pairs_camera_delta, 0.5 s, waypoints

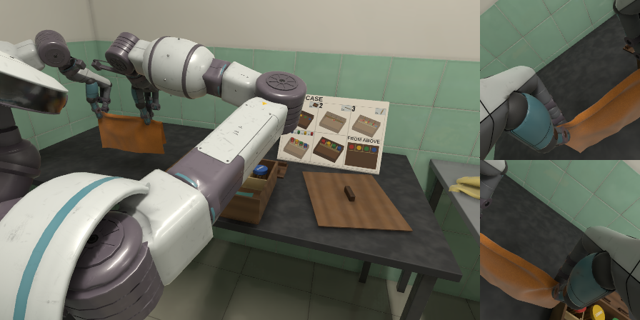R -311 -142 999, -3 90 44, 22 -42 88, 0, tips 21 49 153, 24 70 156, 9 56 79. L -492 -171 1050, -2 90 44, -38 40 -84, 0, tips 22 -43 154, 25 -63 155, 9 -56 78. Base. Camera 1334, 3 -90 -43

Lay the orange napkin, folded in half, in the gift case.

R: position x=+193 y=+27 z=-46 rotation rx=-0.6 ry=+0.2 rz=-0.4 grip=+1 thumb thumb_x=+1 thumb_y=+8 thumb_z=-2 index index_x=+1 index_y=-8 index_z=-3 middle middle_x=+0 middle_y=+0 middle_z=+0 | L: position x=+192 y=+27 z=-45 rotation rx=-0.5 ry=+0.0 rz=+0.1 thumb thumb_x=+1 thumb_y=-12 thumb_z=-3 index index_x=+2 index_y=+11 index_z=-4 middle middle_x=+0 middle_y=+0 middle_z=+0 | base forward=+0 left=+0 turn_left=+0.0
